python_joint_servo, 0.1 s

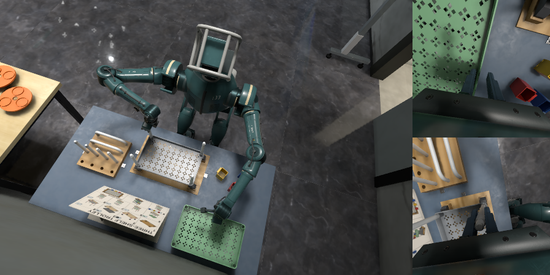R joints 111 61 -106 137 95 -100 -15, 307 -265 851, 0 -27 -96, -100 1 0, 16. L joints 95 22 -120 45 -65 74 -73, 624 256 753, 0 -1 -100, -100 1 0, 26. Torso joints 246. Base. Camera 763 111 1949, -42 -3 -91, -30 95 10
right.servo_j([1.938, 1.069, -1.844, 2.396, 1.652, -1.739, -0.270])
right.gripper.move(0.016)
left.servo_j([1.657, 0.388, -2.098, 0.787, -1.143, 1.291, -1.265])
left.gripper.move(0.026)
torso.move(0.246)
base.move(0.000, 0.000, 0.000)

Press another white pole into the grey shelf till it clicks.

right.servo_j([1.937, 1.071, -1.845, 2.397, 1.649, -1.736, -0.270])
right.gripper.move(0.000)
